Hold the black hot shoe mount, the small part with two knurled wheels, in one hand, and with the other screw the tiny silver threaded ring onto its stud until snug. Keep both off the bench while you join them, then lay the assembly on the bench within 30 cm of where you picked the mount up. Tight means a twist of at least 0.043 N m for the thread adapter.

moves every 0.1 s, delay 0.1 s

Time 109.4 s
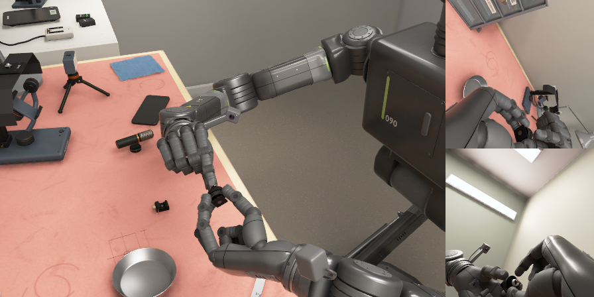C536 R497598361533530411507405470008t515531624i515564625m507543574r490541566l479539560e510627477 L500600354466477591584449518015t516470624i524441625m506440625r490457556l478458551e612622314

R502499502484485543500
R503499502487487536500 Lt502476492
R503498502491491525500
R502498502495495512500
hold
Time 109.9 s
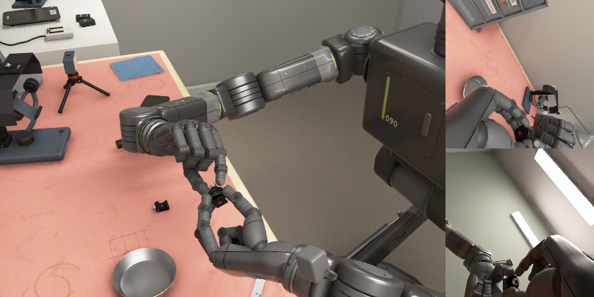C536 R498598361533529410558419495008t515531624i515564625m507543574r490541566l479539560e512617462 L500600354466477591584449518015t515470624i524441625m506440625r490457556l478458551e613622314

hold
hold
Rt500502500i500497500
R501498502t500504500i500495500
hold
Rt500504500i501495500
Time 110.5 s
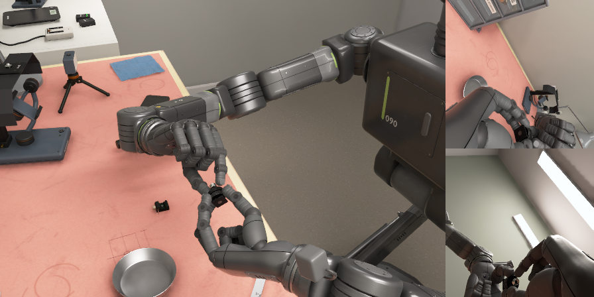C536 R497598361534529411558419495004t515533624i515560626m507543574r490541566l479539560e512617462 L500600354466477591584449518015t515470624i524441625m506440625r490457556l478458551e613622314

Rt500503500i501495500
Rt500504500i501495500
Rt500501499i500498499
R501499501501501499500t500505498i500494497m500501499r500500499l500500499
R501499501503503492500t501509497i501491496m500500497r500500497l500500497
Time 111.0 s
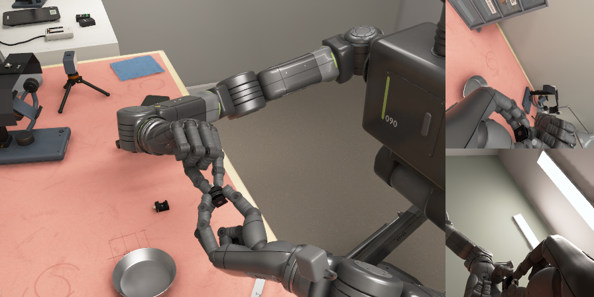C536 R497598361534529411558419495000t515535624i516557626m507543574r490541566l479539560e512617462 L500600354466477591584449518015t515470624i523441625m506440625r490457556l478458551e613622314

R501499502506506483500t501511496i502490496l501500497
R500499502509509473500t501511497m500500497r500500497
R501498502512511467500m500500497r500500497l501501497
R501499501513511464500m500500497
R501498501513512464500t502510497m500500497r499500497
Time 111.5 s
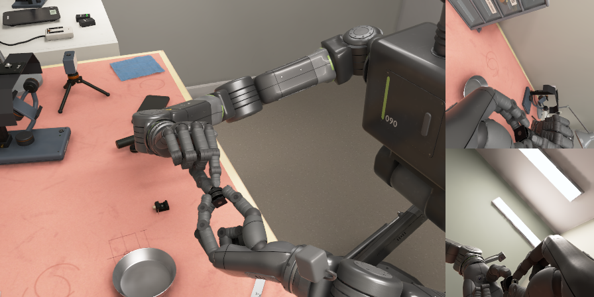C536 R497598361534530411521405476000t514536624i517555624m507544569r491541562l479539555e510627475 L500600354466477591584449518015t515470624i523441625m506440625r490457556l478458551e613623314

R501499501513512464500t503510497m500500497r499500497l500500498
R501498501513512464500
R500498501513512463500t504510497i501492498m500500497r500501497l500500498
R500498501513512464500
R501498501513512464500
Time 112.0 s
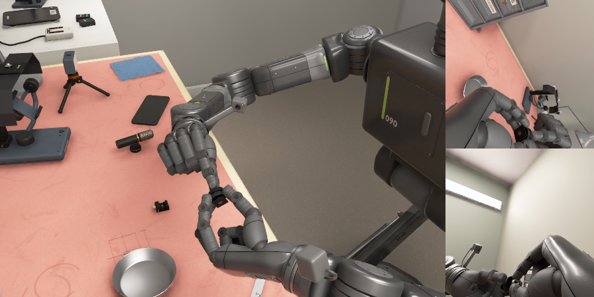C536 R497598361535529411457420457000t514537624i517555625m507544565r490541558l479540552e507620489 L500600354466477591584449518015t515470624i523441625m506440625r490457556l478458551e613623314

R501498500514512464500i501492497m500501498r500501499l500501499
R501498500514512464500
R500499501514513464500
R500499501514512464500t504510497r500501499l500501499
R500498501514512465500
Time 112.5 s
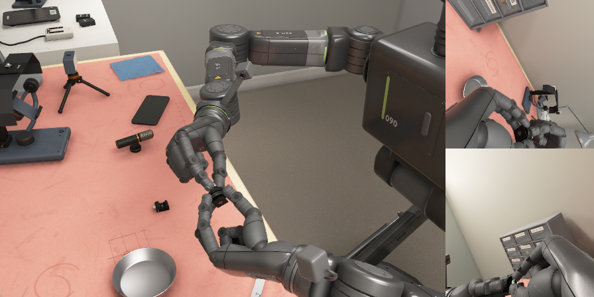C536 R497598361534529411416466457000t514537624i516555625m507545563r490542557l478541551e505598493 L500600354466477591584449518015t515470624i523441625m506440625r490457556l478458551e613623314

R501497500512510470500
R501497501510508476500
R501497501506505486500
hold
hold
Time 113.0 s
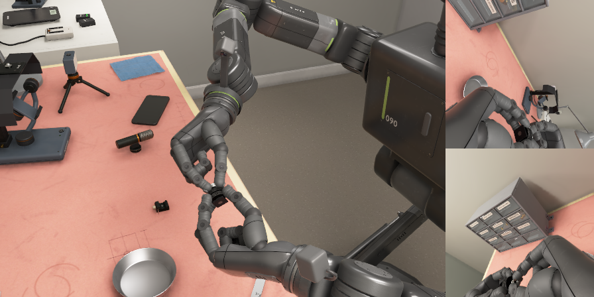C536 R497598361533529410406517470000t515537624i516555625m507545563r490543556l478542550e510574490 L500600354466477591584449518015t515470624i523441625m506440625r490457556l478458551e612623314

hold
hold
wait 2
R502498500
hold
R502499500
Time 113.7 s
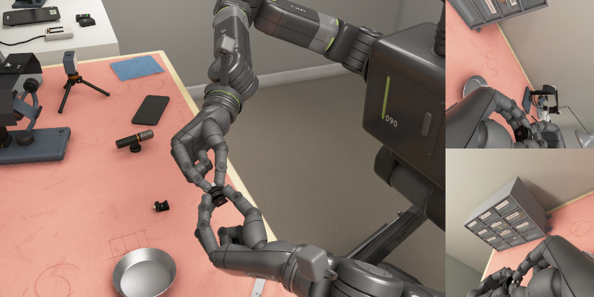C536 R497598361533530411406516470000t515537624i516555625m507545563r490543556l478542550e510573489 L500600354466477591584449518015t515470624i523441625m506440625r490457556l478458551e613623314

hold
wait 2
Rt502505499i501496499
Rt500499500i500499500
Ri500501500
Rt500498500i500501500
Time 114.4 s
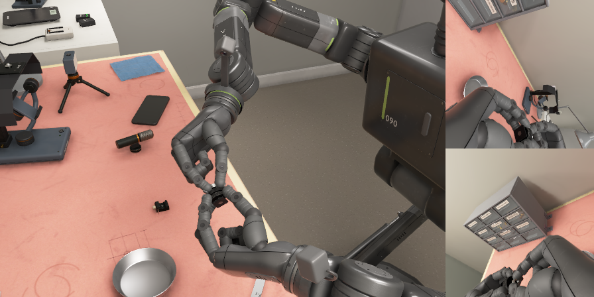C536 R497598361533529410406516470000t515537624i516556626m507545563r490543556l478542550e510573489 L500600354466477591584449518015t515470624i523441625m506440625r490457556l478458551e613623314

Rt501498500i500502500
Rt501497500i500502500
Rt500497500i499504499
Lt502475491
Rm500500501r500500501
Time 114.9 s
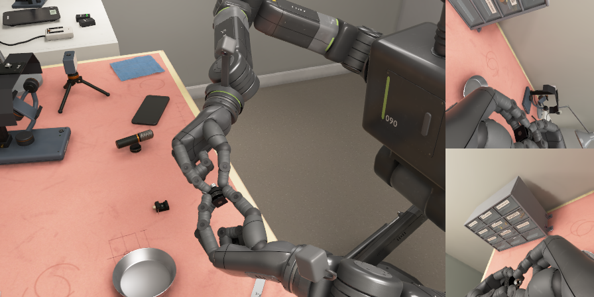C536 R498598361534529411406516470005t515533624i516560625m507545563r490543556l478542550e510573489 L500600354466477591584449518015t515470624i523441625m506440625r490457556l478458551e612623314

Rt500499500i500502500m500498504r500497503l500499503
Rt500499500m500499507r500498506l501497504
Rm500499505r500499504l501498506
R500499502499499501500t500499500r500500503l500500503
R500499502498498504500m499500502r500500502l500500502
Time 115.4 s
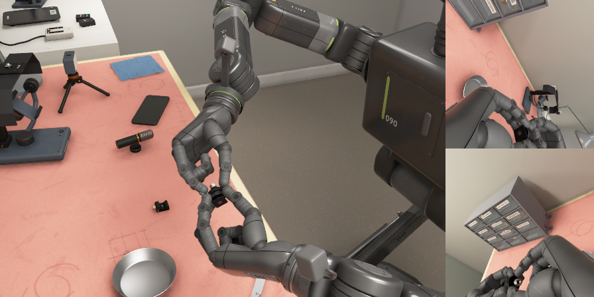C536 R497598361534529411406516470007t515531624i516563625m507543569r490540561l479539555e510573489 L500600354466477591584449518015t514470624i523441625m506439625r490457556l478458551e612623314

R500499502496496511500r500500502l500500502
R500499501493494519500m500500502r500500502
R500500501489490529500m500500502r500500502
R501499501485487539500i499500501m500500502r500500502l500500502
R501498502483485545500m500500502r500500502
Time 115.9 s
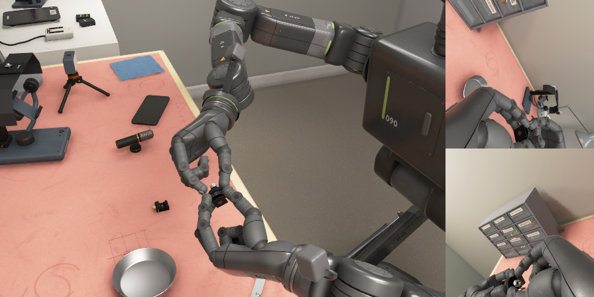C536 R497598361535530411410483460007t515531624i516564625m506543571r490540564l478539558e505592492 L500600354466477591584449518015t514470624i523442625m506439625r490457556l478458551e612623314

R501498502482485547500m500500502 Lt504475491
R501499502482485547500m500501502l501500501
R501500502481484548500
R499501502481484547500
R499501502482484547500
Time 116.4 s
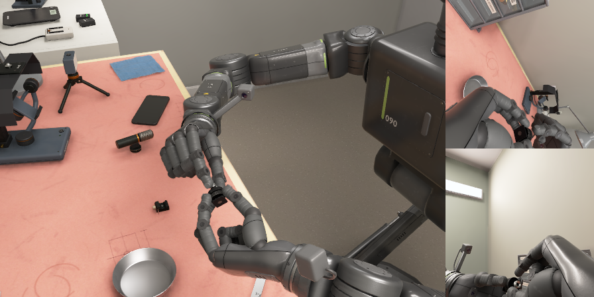C536 R498598361534531411465416458008t515531624i515563626m506543574r490540566l479539560e508625484 L500600354466477591584449518015t514470624i523441625m506439625r490457556l478458551e612622314

R501500501482485546500
R502499501482484546500
R503499502484485543500
R502498502487487537500
R502498503491491525500
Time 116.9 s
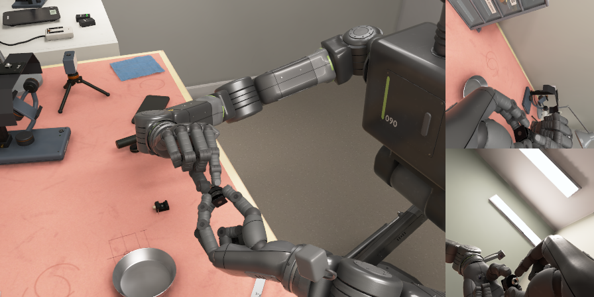C536 R497599361533530411543411486008t515531624i515563626m506544574r490540566l479539560e511621465 L500600354466477591584449518015t514470624i523441625m506439625r490457556l478458551e613622314

R502498503495495512500
hold
hold
hold
hold
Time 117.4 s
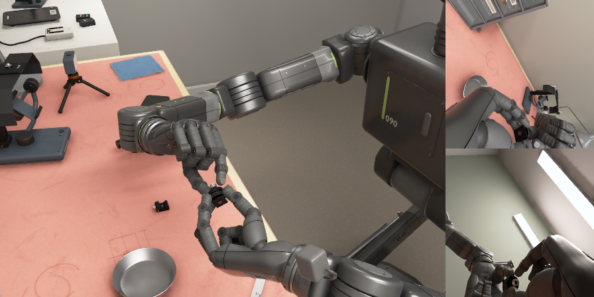C536 R498598361534530411558419494008t515531624i515563626m506544574r490540566l479539560e512617462 L500600354466477591584449518015t514470624i523441625m506439625r490457556l478458551e613622314

R501499501
Rt500503501i501493500
R500498501
Rt500504500i501493499
Rt500506500i501492499
Rt500506500
Rt500501499i500498499
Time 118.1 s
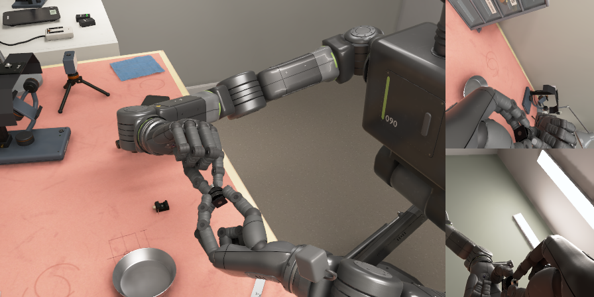C536 R497598361534530411558419494000t515535625i516556626m506544574r490540566l479539560e512617461 L500600354466477591584449518015t514470624i523441625m506439625r490457556l478458551e613623314

Rt501505497i501494497m500500499l500500499 Lt505475490
Rt501510496i502490496m500500497r500500497l500500497
Rt501512496i502488495
Rt501511497m500500497
Rm500500497r500500497l501501497
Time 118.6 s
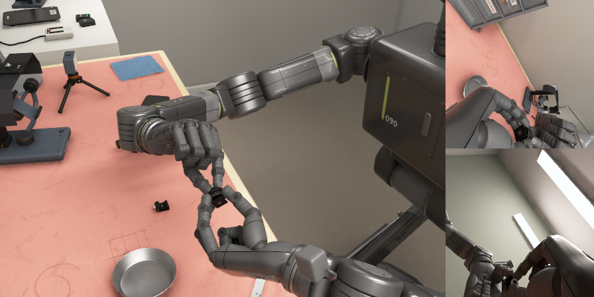C536 R497598361534530411558419494000t515536624i516556626m506544572r490540563l479539557e512617461 L500600354466477591584449518014t515469624i524441626m506439625r490457556l478458551e613623314

Rm500500497
Rm500500497r500500497
Rm500500497r499500497l500500498
hold
Rm500500497r500501497l500500498
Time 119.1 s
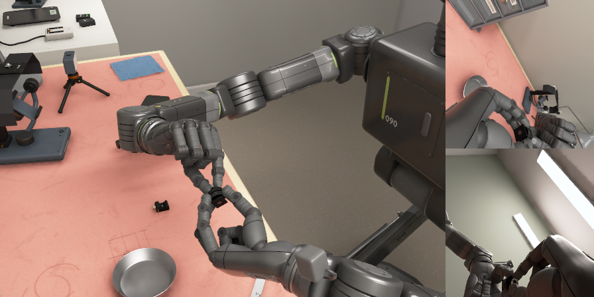C536 R497598361534530411558418494000t515536624i516556625m506544567r490540559l479540554e512617461 L500600354466477591584449518014t515469624i524441626m506439625r490457556l478458551e613623314

R501499502502502496500 Lt503476491
R501499502505505488500
R501499502508508478500t502508498i502489497m500501498r499501499l500501499
R500499502511510470500t502509497i502488496m500501498r499501499
R500499502512511466500t502510497l500501499
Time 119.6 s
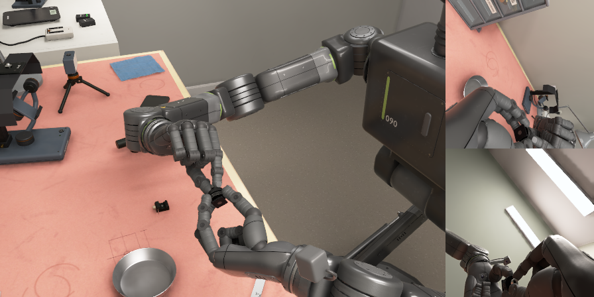C536 R497598361533530411539410484000t514536624i516556626m507545564r490542557l479541552e511624469 L500600354466477591584449518014t515469624i524441626m506439625r490457556l478458551e613623314

R501499501513512464500t503510497r500502499l500501499
R502499501513512463500
R502499501513512463500
R502499501513512463500
R502498501514512464500
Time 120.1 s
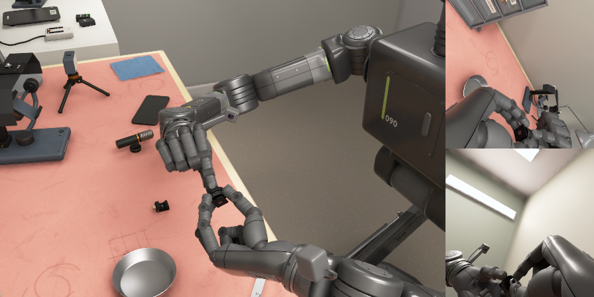C536 R497598361534530411476411461000t513537624i516555626m507545563r490543556l478542551e508625485 L500600354467477592584449518014t515470624i523441625m506439625r490457556l478458551e613623314

R502498501514512464500
R503497501514512463500
R503498501514512463500
R502498501514512464500
R501498501514513464500t505509497 Lt501475491
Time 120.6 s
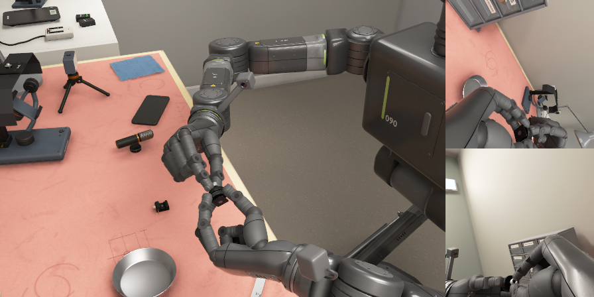C536 R497598361534530411423455455000t513537624i516555626m507545563r490543556l478542551e505599492 L500600354467477591584449518015t516470624i523441625m506440625r490457556l478458551e613623314

R501498501514513464500e509435494
R501497501513511467500e512443492 Le498501501
R502497501511509472500e512455491 Le497501501
R502495501508506481500
R502496501504503490500
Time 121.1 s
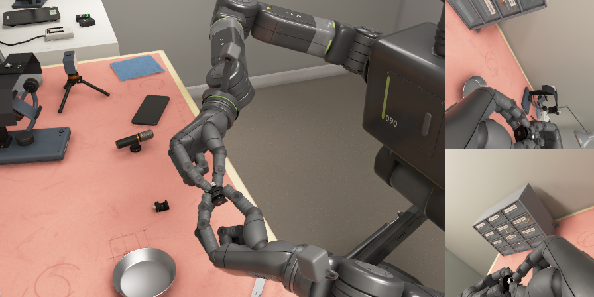C536 R497599361534530411406512468000t515539623i517552624m507545563r490543556l478542551e509576490 L500599354466477591584450518015t515470624i523441625m506439625r490457556l478458551e612623314

hold
Ri501494498
Ri501492497
Rt503506499i501494498
Rt501502500i500498499
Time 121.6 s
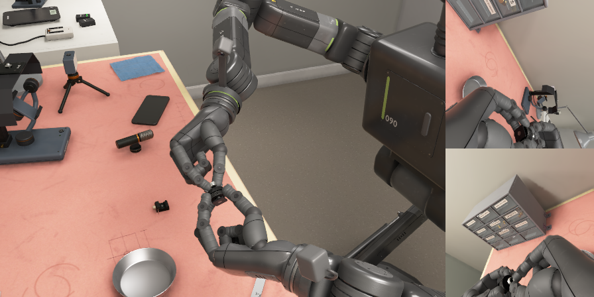C536 R497599361534530411406518470000t515539623i517552625m507545563r490543556l478542551e510574489 L500600354466477591584449518015t515470624i523441625m506439625r490457556l478458551e612623314

Rt500499500i500500499
Rt500499500i500501500
Rt501498500i500501500
Rt501498500i500501500
Rt502495500i500505500m500500502r500499501l500499501
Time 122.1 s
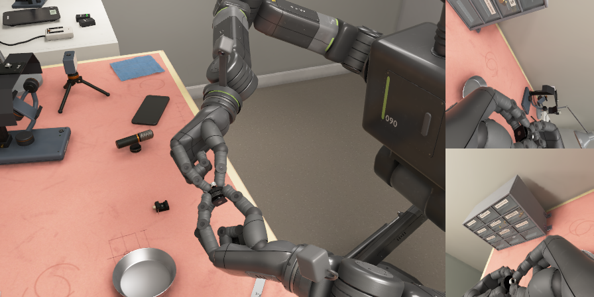C536 R497598361534530411406518470000t513536624i516555625m507545563r490543556l478542551e510574489 L500600354466477591584449518015t514470624i523441625m506439625r490457556l478458551e612623314

Rt502494500i499507500m500501504r500499502
Rt502494500i499508500m500499506r500498506l501498505
Rt500498500i499504500m500497506r500499504l501499503
Rm500498505r500498507l501499506
Rm500499504r500499505
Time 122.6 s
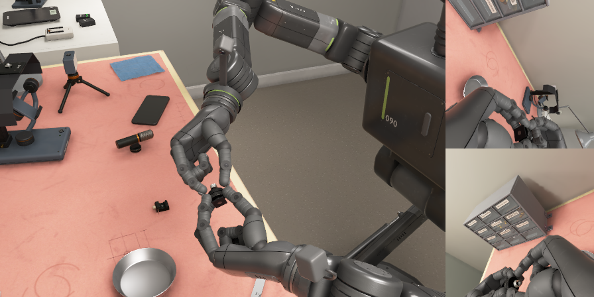C536 R497598361534530411406517470009t516529624i515563625m507543570r490541561l478540555e510574489 L500600354466477591584449518015t514469624i523441625m506439625r490457556l478458551e612623314

R501499501500500501500l500499504 Lt504476491m500512494
R501499501499499503500m500500502r500500502l500500502
R502498501497498507500m499501502l500500501
R501498501494495515500
R501498501491492524500
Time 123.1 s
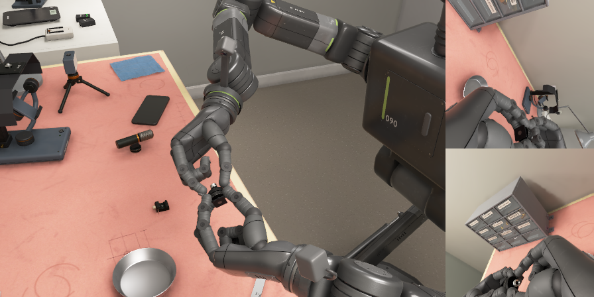C536 R497598361534530411406510468008t515530624i515563625m506543574r490540566l478539559e508578490 L500600354466477591584449518015t514470624i524441625m508439625r490457556l478458551e612623314

R501499501487488535500
R501499501483485542500
R501499502482484546500i500499500
R501499502481484547500
R501499502481484548500
